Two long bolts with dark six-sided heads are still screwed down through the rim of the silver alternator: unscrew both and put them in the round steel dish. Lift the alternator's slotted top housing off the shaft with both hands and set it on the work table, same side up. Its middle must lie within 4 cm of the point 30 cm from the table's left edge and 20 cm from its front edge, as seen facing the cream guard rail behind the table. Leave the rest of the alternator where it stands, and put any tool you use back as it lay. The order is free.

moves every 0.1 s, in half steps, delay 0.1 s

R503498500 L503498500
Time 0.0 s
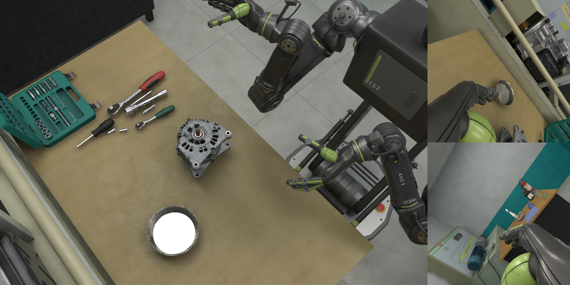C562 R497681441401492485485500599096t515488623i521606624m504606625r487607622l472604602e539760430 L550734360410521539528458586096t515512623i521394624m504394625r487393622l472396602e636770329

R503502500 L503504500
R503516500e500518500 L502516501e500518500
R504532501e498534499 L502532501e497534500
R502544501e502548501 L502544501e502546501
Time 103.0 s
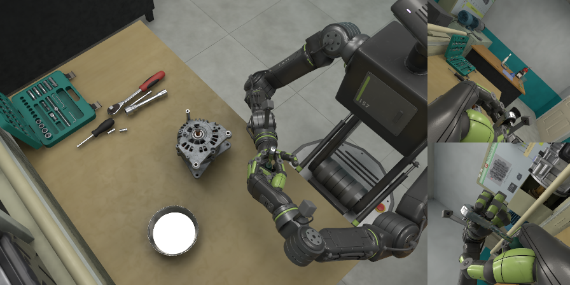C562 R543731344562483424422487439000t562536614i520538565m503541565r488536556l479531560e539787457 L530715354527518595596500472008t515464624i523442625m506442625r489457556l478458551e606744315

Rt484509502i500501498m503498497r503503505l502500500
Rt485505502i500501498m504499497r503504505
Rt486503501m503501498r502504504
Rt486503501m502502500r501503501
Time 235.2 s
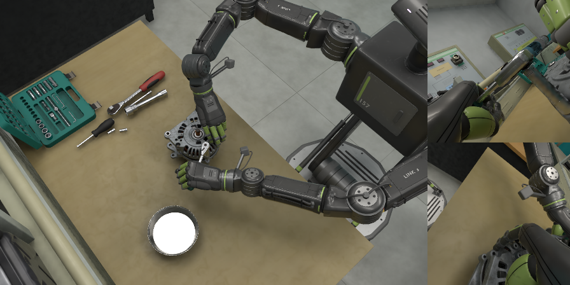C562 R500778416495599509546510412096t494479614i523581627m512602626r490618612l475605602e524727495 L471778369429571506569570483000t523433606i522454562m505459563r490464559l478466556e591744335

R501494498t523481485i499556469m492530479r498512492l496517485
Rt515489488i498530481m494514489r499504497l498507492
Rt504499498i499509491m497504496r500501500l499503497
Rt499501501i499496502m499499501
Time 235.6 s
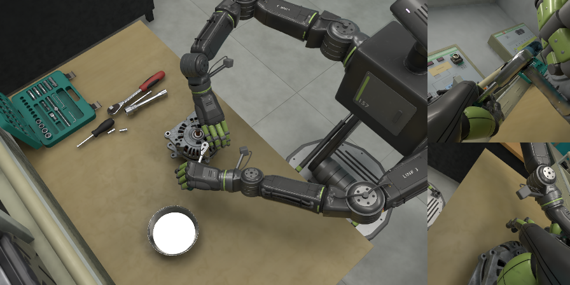C562 R500778415496600509545509411096t517462605i521634604m505631608r488631604l470623585e524727495 L471778369430571506569570483000t523433606i522454562m505459563r490464559l478466556e591744335

Ri500497502
Rt498501500
Rt500501500
hold
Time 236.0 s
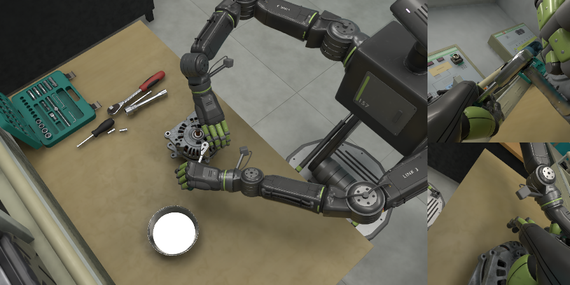C562 R500778415497600508545509411096t515463606i521630606m504631608r488631604l470624585e524727495 L471778369429571506569570483000t523433606i522454562m505459563r490464559l478466556e591744335

hold
R496498502500492500500
R493498505498484499500
R492498504498482499500
R492500504497482500500
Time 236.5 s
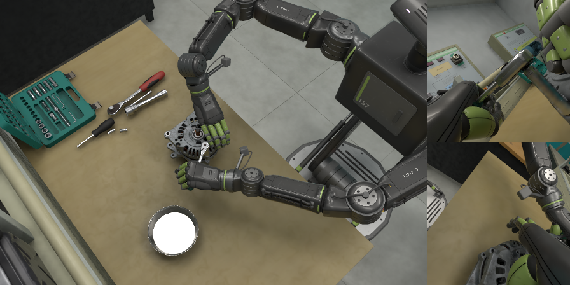C562 R498778416497600507551508415096t516464606i521630606m504631608r488631604l470624585e523727494 L471778369429571506569570483000t523433606i522454562m505459563r490464559l478466556e591744335

R490502502498482499500
R489504504498482499500
R492506504498486499500e494498488
R496508502498492499500e498496490
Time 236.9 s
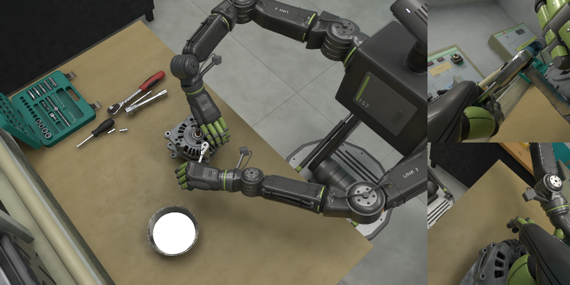C562 R496778417497600505562506422096t516464606i521630606m504631608r488631604l470624585e522728491 L471778369430571506569570483000t523433606i522454562m505459563r490464559l478466556e591744335

R497510500500496500500
R499512502
hold
hold
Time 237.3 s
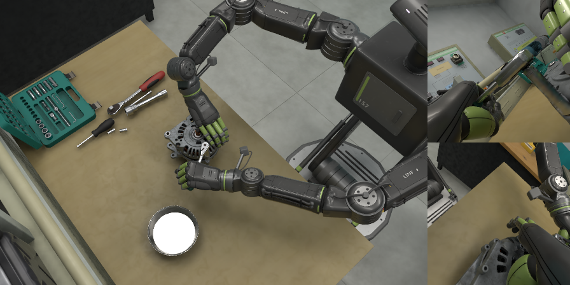C562 R495781417497600504565505424096t516464606i521630607m504630608r488631604l470624585e521728490 L471778369429571506569570483000t523433606i522454562m505459563r490464559l478466556e591744335

hold
R503502500500502500500 L505502497
R504504501500504500500 L507502498
R504504501 L507502498
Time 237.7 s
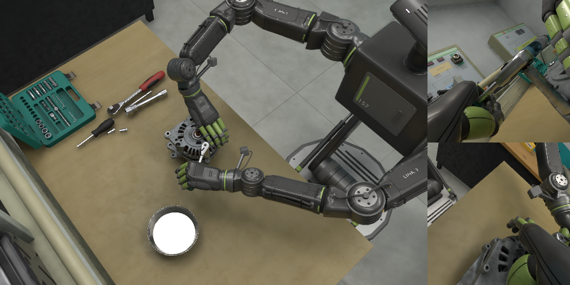C562 R495782417497600504563505423096t515464606i521630606m504630608r488631604l470624585e522728491 L472778369429571506569570483000t523433606i522454562m505459563r490464559l478466556e592744334

R503506500 L508502499
Rt500500501
hold
hold
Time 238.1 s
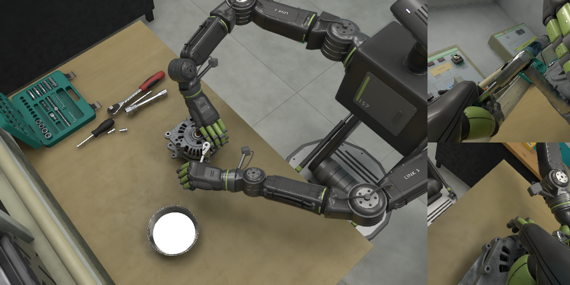C562 R495782417497600505563506423096t515463606i521630607m504630608r488631604l470624585e522728491 L473777369429570506569571483000t523433606i522454562m505459563r490464559l478466555e592744334

Rt487505505i502495505m500496506r498496506l491501498
Rm500492506r498489507
Rt484507504i502488507m499488506r498486508
Rt489511505i502487507m498489506r497485508l498502497
Rt494519509i504494505m496495506r492485507
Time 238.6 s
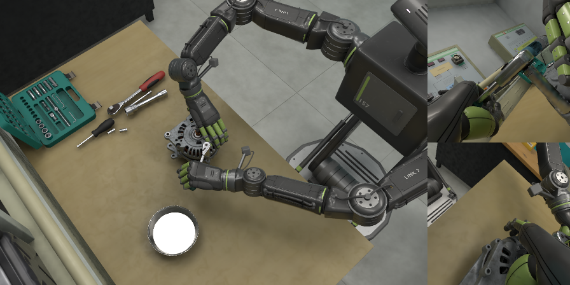C562 R495782417496600505564506423096t499470612i524618615m504621615r486628608l462624585e522728491 L473777369429570506569571483000t523433606i522454562m505459563r490464559l478466555e592744334

R499504502t499520509i503494505m494494506r492485507
Rt500524509i501494504m493494505r492484507
Rt502530511i500493504m493492505r495485507
Rt501529511i499492504m495490505
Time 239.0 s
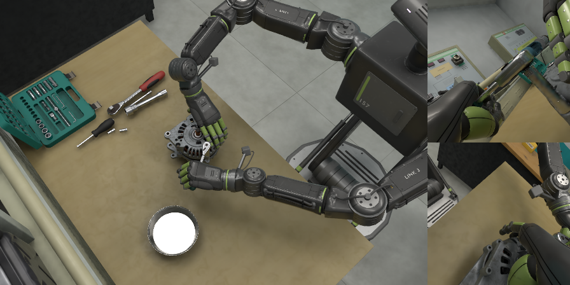C562 R496781418497600504565505424096t500474614i526611620m499622620r480628608l462624584e522728491 L473777369429570506569571482000t523433606i522454562m505459563r490464559l478466555e592744334

Rt499528510i499492504m497488504r498484508
Ri499490504r499483508
Rt499526509i499489503
Rt498526509i499487503r500482508
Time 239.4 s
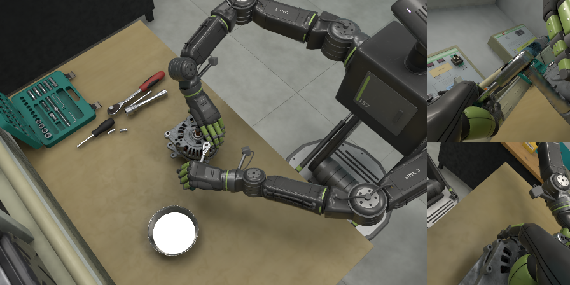C562 R496781418497600504565505424096t500476615i525599625m498622620r480628608l462625584e522728491 L473777369429570506568571482000t523433606i522454562m505459563r490464559l478466555e592744334

R497510497
R497512497498506499500i499488502
Ri499488502
R496514499500506497500m497489503r499484507
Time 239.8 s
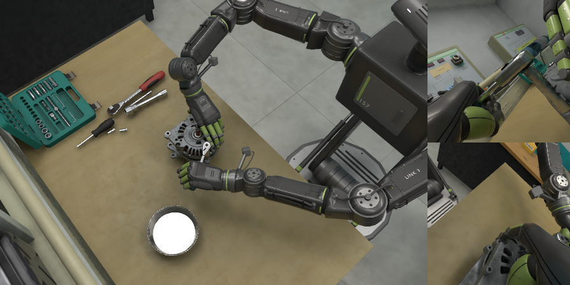C562 R496781417497600503565504424096t498475614i525594627m498621621r480627609l462625584e522728491 L473777369429570506568571482000t523433606i522454562m505459563r490464559l478466555e592744334

Rt501528510i499490501m497490503
R494514498t500527510i499489501m497489503r500483507
hold
hold
R497514497500510497500 L498504499497494503500
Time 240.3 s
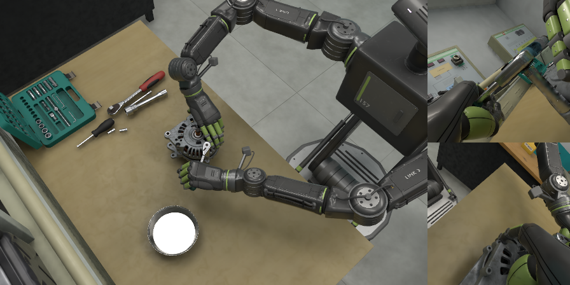C562 R496781417497600503565504424096t498472613i525593627m499620621r480626609l462625583e522728491 L473777369429570506568571482000t523433606i522454562m505459563r490464559l478466555e592744334

R500516497500514497500 L497504497497492503500
L500504497496494502500
R497514497501510498500
hold
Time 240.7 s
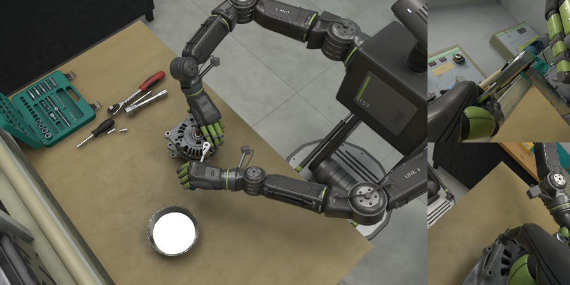C562 R497782417497600503562504422096t495472612i524592627m499619621r482626609l462625583e522728492 L473777368429570504569571483000t523433606i522454562m505459563r490464559l478466556e592743334

L498506499
hold
hold
R498516499501512498500 L500504497499492502500
R500516497500516497500 L501504496499488502500e499506504
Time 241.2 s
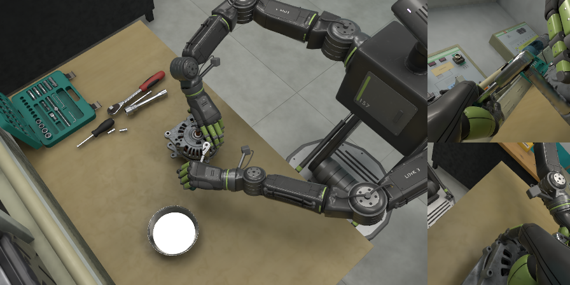C562 R497782417497600503561504421096t494472611i524591627m500619621r482626609l461625583e522728493 L473777368429570504569571484000t523433606i522454562m505459563r490464559l478466556e592743334

R500516497 L500504497
Lm500501501r500497500l500497499
R498516496501510498500 Lr500496499l500496499
Lm500501502r500496499
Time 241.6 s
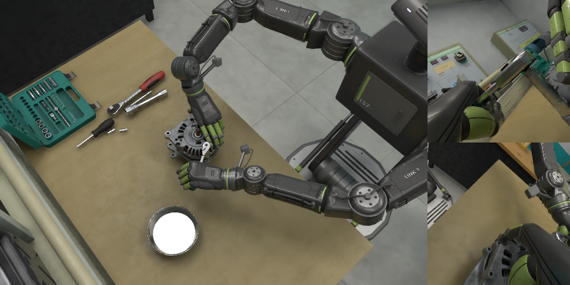C562 R497782417497600503559504419096t492472611i525591627m500619621r482627609l461625583e523728493 L473777368429570503569571485000t523433606i522454562m505460564r490463560l478464558e592744334

Lm500501501l501497496
Lm500500499r499497496l501498494
Lr499498495
hold
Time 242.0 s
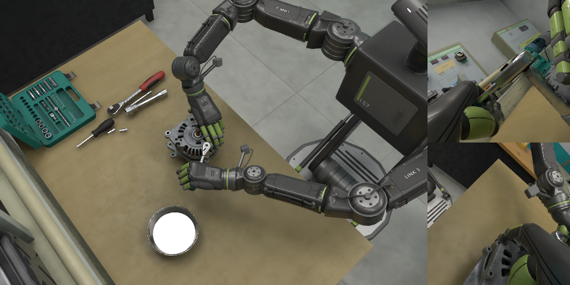C562 R497782417497600503559504419096t493472611i525591627m500619621r482627609l461625583e523728493 L473777368429570503569570486000t523433606i522454562m505460564r490463560l479464558e592744334

hold
hold
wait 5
R500516497501514498500 L498504496497488503500
R503516497501518498500 L498504496496486502500
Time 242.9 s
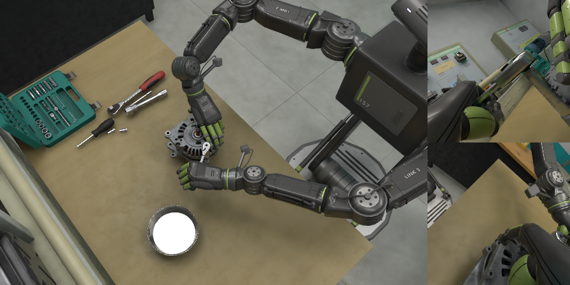C562 R497782417497600503559504419096t492472611i525591627m500619621r483627609l461625583e523728494 L473777368429570503569571486000t523433606i522454562m505460564r490463560l479464557e592744334

L498504496496488502500m500499500r500499499l499498496e497508510
Lr500498498l499499495
L500506497499490502500m500498500r500497497l498500494
Lr500497496
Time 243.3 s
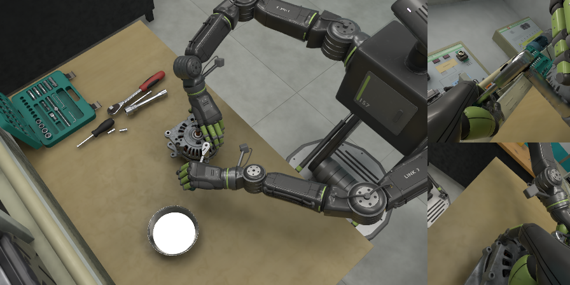C562 R497782417497600503556504417096t489473610i524590627m501620621r483627608l461625583e523728494 L473777368429571501570570487000t523433606i522454562m505460564r490463560l478464558e592744334

Lr500498495l500499493
Ll501498493
R501516496500516497500 L497506500497488503500e486478517
R502516494500520497500 L498506496497484503500e481456520
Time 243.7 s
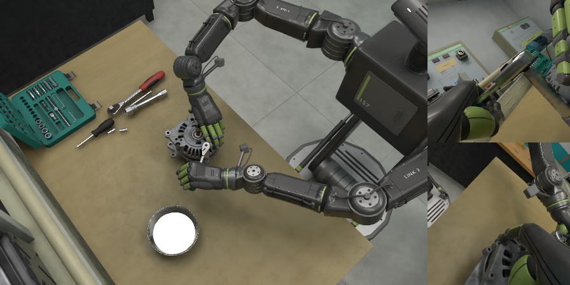C562 R498782417497600503555504417096t488473610i525590627m501620621r484627608l461625583e524728495 L472777367429571501570570488000t523433606i522454562m505459564r491463559l479464557e591742335

hold
hold
L498506496
hold
R499516494503514497500
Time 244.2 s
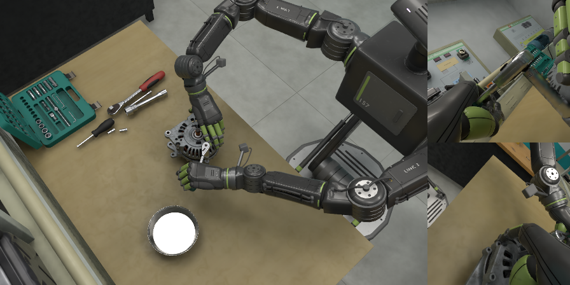C562 R498782417497600503554504416096t486474609i525590627m502620621r484627608l461625583e524728495 L472777367429571501570570488000t523433606i522454562m505459564r491464559l479464557e590738335

R501516496503518497500
R502516494500520497500 L498504496497486503500e496512512
hold
hold
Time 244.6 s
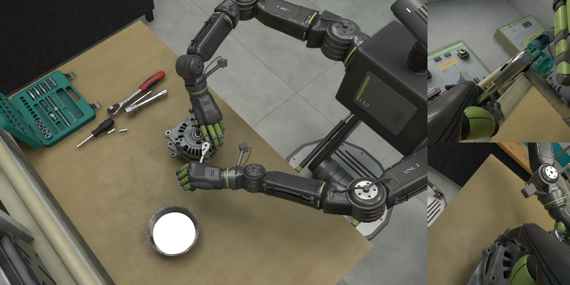C562 R498782417497600503551504414096t484474609i525589627m502619621r485627608l461625583e524728496 L472777367429571500570570489000t523433606i522454562m505459564r491464559l479464557e591740335

hold
R501516496501518496500 L498506496497486503500e498522512
R502516494500522497500 L498506496496484505500e504540511
L499506494
